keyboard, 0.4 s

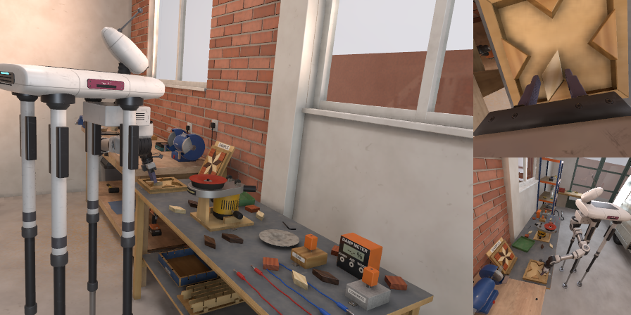R -465 601 2168, 28 95 16, 54 -2 -84, 49. Base. Camera 646, 2 19 98, 100 -9 0

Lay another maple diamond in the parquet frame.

> d18 r36 s10 e2 z15
